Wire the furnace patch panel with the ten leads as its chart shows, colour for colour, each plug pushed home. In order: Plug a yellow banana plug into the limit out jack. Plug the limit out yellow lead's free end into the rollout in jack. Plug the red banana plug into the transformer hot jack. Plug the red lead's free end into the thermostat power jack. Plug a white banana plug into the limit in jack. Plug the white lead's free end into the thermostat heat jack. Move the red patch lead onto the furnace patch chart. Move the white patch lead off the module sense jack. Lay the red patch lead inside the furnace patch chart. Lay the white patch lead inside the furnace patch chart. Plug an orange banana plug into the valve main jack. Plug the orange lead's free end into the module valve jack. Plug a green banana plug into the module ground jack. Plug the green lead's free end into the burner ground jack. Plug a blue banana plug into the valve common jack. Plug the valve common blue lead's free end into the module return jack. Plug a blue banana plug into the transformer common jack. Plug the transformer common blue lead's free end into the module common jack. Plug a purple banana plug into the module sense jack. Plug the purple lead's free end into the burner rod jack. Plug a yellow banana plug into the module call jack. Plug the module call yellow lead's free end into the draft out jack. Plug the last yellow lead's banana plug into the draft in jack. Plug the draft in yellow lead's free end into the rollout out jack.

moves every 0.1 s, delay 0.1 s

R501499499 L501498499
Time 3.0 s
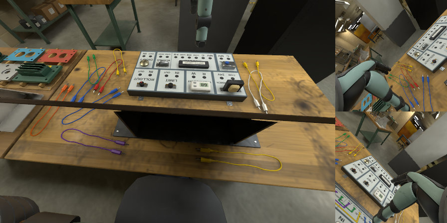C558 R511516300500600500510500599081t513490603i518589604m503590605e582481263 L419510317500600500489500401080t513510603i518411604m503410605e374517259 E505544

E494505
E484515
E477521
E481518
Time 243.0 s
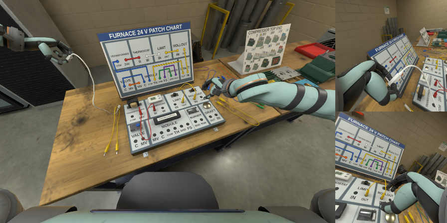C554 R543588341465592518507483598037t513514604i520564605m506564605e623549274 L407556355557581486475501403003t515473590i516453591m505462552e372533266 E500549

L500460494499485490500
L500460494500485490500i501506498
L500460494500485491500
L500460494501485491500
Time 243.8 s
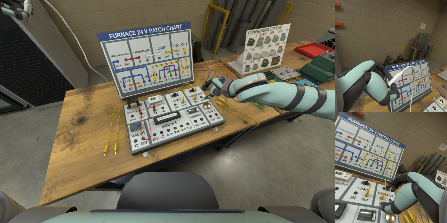C554 R543588341465592518507483598037t513514604i520564605m506564605e623549274 L407520352578560520524502403003t515473590i515452592m505462552e370522252 E500549

L508465494503487492500
L517469495502489493500
L527476496501492495500
L537483497501495497500e503495511
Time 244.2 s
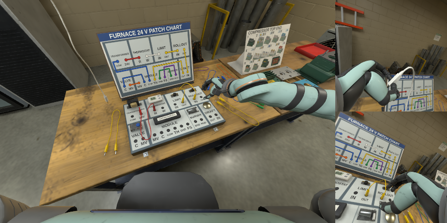C554 R543588341465592518508483598037t513514604i520564605m506564605e623549274 L411505351578550538543501410003t515473590i515452592m505462552e370519250 E500549

L545488498e505494517
L550490498501499499500
L552493498
L553493497
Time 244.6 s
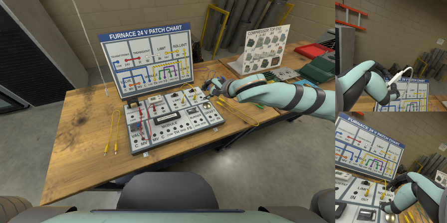C554 R543589341465592518508483598037t513514604i520564605m506564605e623550274 L429500350577547542548500412003t515473590i515452592m505462552e372518257 E500549

L553493497
L552493498
L552492498
L553492497
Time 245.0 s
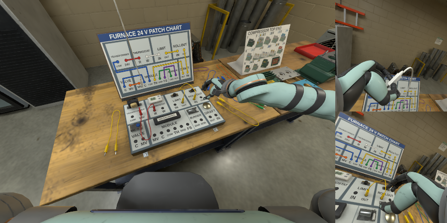C554 R543589341465592518508483598037t513514604i520564605m506564605e623549274 L453497349577547543548500412003t515473590i515452592m505462552e379515271 E500549

L553493497
L540494497
L518496498
hold
